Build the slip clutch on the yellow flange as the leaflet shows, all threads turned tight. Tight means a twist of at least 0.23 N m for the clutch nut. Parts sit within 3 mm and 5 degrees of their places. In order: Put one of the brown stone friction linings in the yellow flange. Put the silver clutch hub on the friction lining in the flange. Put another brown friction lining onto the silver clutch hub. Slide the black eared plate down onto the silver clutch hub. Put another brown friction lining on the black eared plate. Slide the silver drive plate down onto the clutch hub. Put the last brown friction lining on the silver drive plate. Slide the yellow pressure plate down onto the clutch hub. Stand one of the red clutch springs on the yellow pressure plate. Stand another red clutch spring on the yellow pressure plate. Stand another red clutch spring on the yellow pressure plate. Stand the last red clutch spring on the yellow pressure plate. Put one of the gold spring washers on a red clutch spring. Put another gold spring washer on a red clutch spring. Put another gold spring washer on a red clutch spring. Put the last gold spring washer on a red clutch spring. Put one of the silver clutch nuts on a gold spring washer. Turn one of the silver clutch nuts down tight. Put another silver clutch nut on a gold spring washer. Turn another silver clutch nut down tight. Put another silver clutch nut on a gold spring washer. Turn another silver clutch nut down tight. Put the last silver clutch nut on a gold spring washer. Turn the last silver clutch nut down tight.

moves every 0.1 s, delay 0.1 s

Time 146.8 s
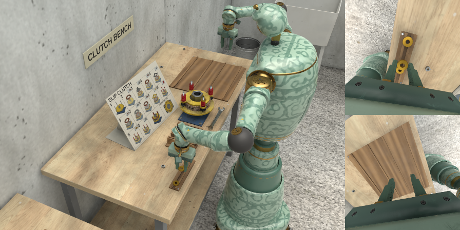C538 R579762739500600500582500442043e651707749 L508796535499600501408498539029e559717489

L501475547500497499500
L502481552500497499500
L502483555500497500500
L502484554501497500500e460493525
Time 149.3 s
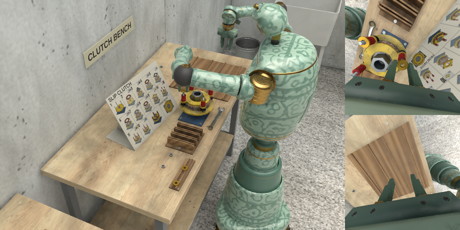C538 R579762739500600500582500442043e651707749 L513771644501600501401501517029e511702572

hold
hold
L500499500
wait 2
L501502500
L502505500501499501500
L501506500
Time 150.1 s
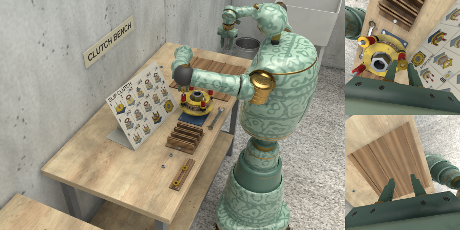C538 R579762739500600500582500442043e651707749 L513772644501600501401501516029e511702572

L500506499500500500500
L500508499
L500511500
L500510500
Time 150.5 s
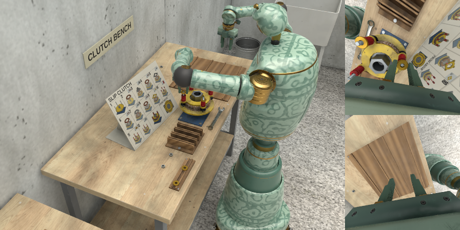C538 R579762739500600500582500442043e651707749 L513775644501600501401501516029e511705572

L500507500500500500510
hold
L501501500
hold
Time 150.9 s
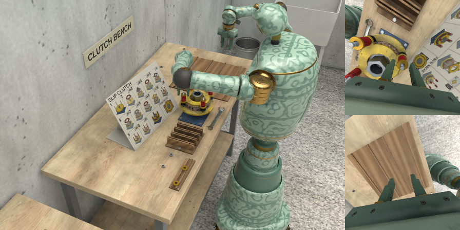C538 R579762739500600500582500442043e651707749 L513777644501600501401501516039e511706573

hold
hold
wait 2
L500494500
L500487499
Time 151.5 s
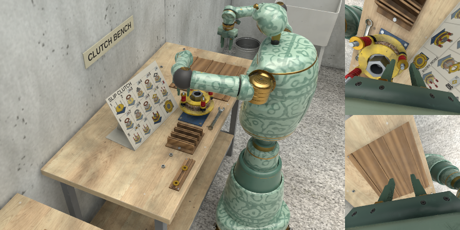C538 R579762739500600500582500442043e651707749 L513777644501600501401501516039e511706573

L500479498
L500475494500500500505
L501481483500501500500
L501491471500502500500
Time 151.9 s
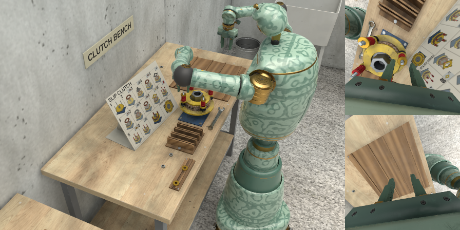C538 R579762739500600500582500442043e651707749 L513769642500600501401500516044e511700568

L500498458500503500500
L500502450500504500500
L501507447500504500500
L501512447500504500500
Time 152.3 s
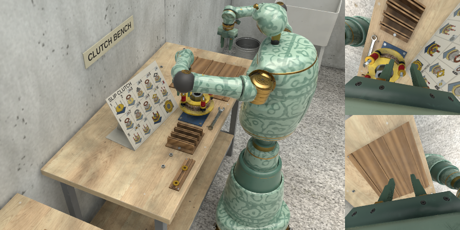C538 R579762739500600500582500442043e651707749 L513768624500600502402499521044e512701549

L501517447499504500500
L501520447499504500500
L500520449499503500500
L501520449499503499500
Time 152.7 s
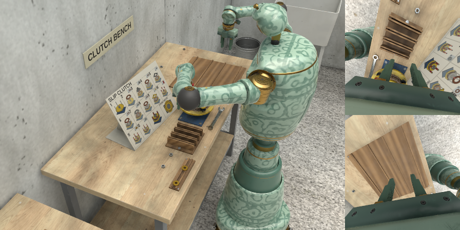C538 R579762739500600500582500442043e651707749 L513776602499600502404499526044e518707527

L501520449499504499500
L501520449500504500500
L501521449500504500500
L500520450499504500500
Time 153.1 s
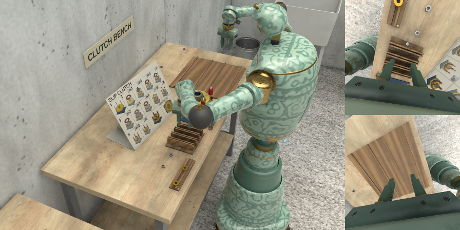C538 R579762739500600500582500442043e651707749 L512784580500600502405499531044e531714508

L500520450499504500500
L501520450500504500500
L501520449500504500500
L500519451499503501500
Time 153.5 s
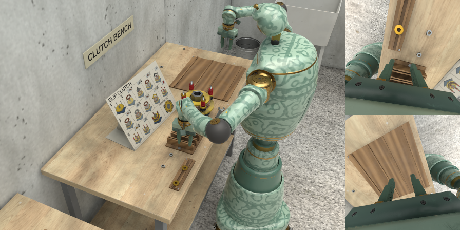C538 R579762739500600500582500442043e651707749 L512793559500600502407499537044e547716495

L500521459499503501500
L500522469e517503492
L500519482500501500500e507504497
L500515492
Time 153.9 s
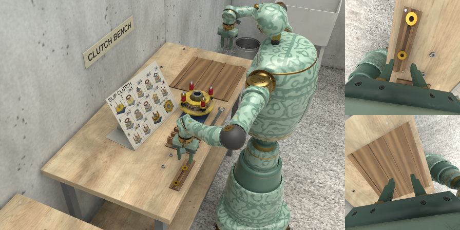C538 R579762739500600500582500442043e651708749 L512802543499600501408499540044e554717491

hold
L501502500
hold
hold
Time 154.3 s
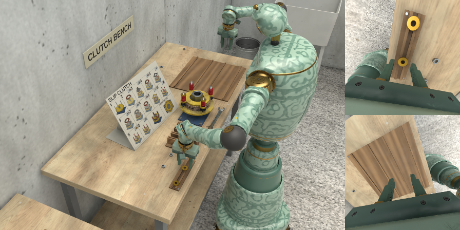C538 R579762739500600500582500442043e651708749 L512805542499600501409499540044e554717492

L500500500
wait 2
L500505501500501500500
L499510501
L499512501
L500511500
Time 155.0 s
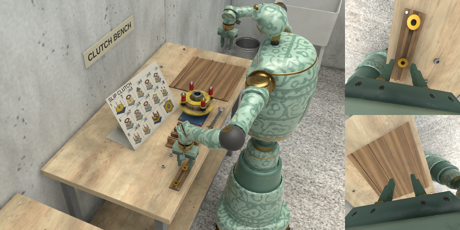C538 R579762739500600500582500442043e651708749 L512808542499600501409499541044e551718493

L500507500
L500502500
hold
L501499500500500500460
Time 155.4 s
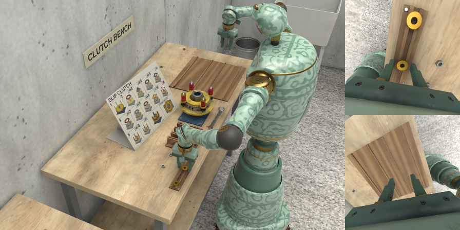C538 R579762739500600500582500442043e651708749 L511811542499600501409499541044e551718493

L501499500500500500460
L500500500500500500460
L500500500500500500490
L500500500500500500490
L500500500500500500490
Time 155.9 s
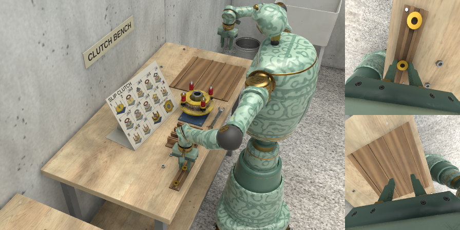C538 R579762739500600500582500442043e651708749 L511811542499600501409499541029e551718493

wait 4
L500494500
L500486501
L501474504
L502464509
